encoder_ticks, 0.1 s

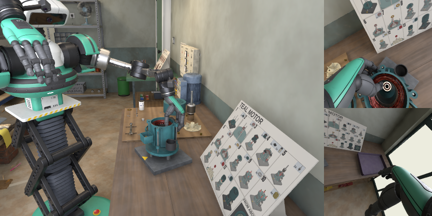R joints 109 60 -70 113 -99 95 -129, 463 -212 423, 0 0 -100, 100 0 0, 96, tips 15 -12 123, 21 106 124, 4 106 125, -13 107 122, -28 104 102. L joints 65 47 -59 89 60 -83 84, 568 220 137, -13 -45 -88, -68 -60 41, 21, tips 15 -38 123, 20 -74 125, 4 -74 125, -12 -71 122, -28 -85 110. Torso joints 306. Base. Camera 1041 -469 539, -56 75 -35, 80 60 0
3287,2736,1256,3339,919,3132,577,96,15,-12,123,21,106,124,4,106,125,-13,107,122,-28,104,102,2784,2582,1377,3056,2730,1099,3002,21,15,-38,123,20,-74,125,4,-74,125,-12,-71,122,-28,-85,110,306,0,0,2048

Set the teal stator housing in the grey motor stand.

3287,2740,1257,3344,921,3133,578,96,15,-12,123,21,106,124,4,106,125,-13,107,122,-28,104,102,2774,2584,1381,3053,2737,1106,2999,6,20,-72,103,20,-54,120,4,-60,121,-12,-65,121,-28,-85,110,306,0,0,2048
